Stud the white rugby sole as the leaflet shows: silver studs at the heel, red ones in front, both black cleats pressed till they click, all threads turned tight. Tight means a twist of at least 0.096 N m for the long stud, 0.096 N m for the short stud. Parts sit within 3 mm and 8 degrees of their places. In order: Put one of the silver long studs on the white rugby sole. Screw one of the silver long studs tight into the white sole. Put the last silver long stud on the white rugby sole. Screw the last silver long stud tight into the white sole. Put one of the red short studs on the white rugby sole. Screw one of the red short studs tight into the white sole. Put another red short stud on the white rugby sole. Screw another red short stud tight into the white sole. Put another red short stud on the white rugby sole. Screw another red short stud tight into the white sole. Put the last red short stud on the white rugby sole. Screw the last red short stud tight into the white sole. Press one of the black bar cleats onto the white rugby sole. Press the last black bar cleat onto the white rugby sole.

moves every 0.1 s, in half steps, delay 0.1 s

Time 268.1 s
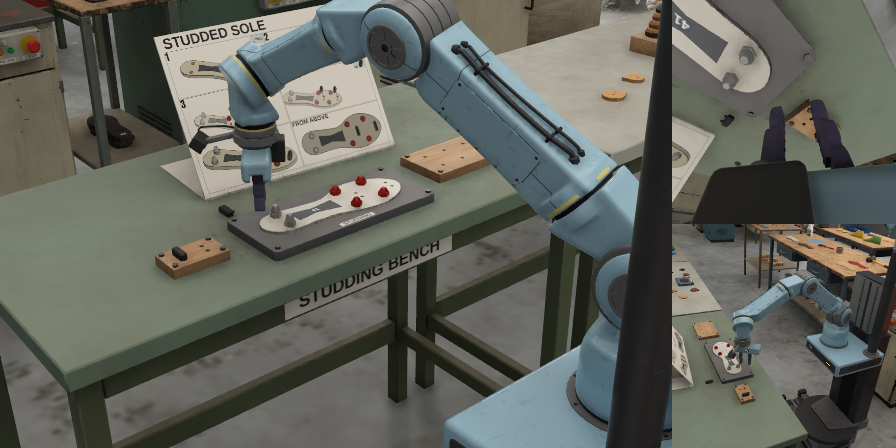C527 R462664584500600500505500400026e513583528

B501565500
B500562500
B500558500
B501554500
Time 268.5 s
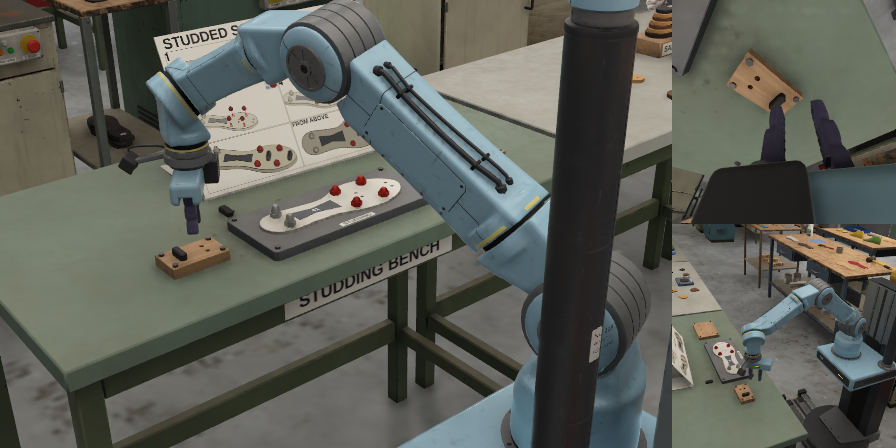C527 R440664567500600500504500400026e491583511

B501548499
B500542499
B500535500
B500527500
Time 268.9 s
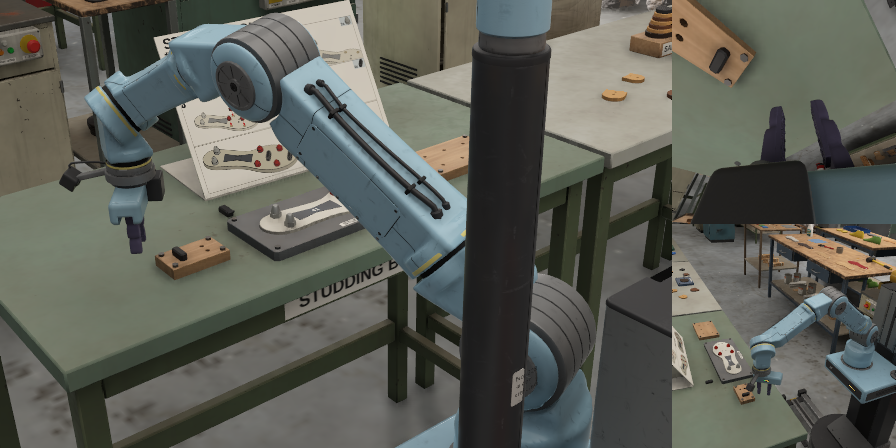C527 R424664554500600500504500400026e476583500

B500519500
B500511500
hold
hold
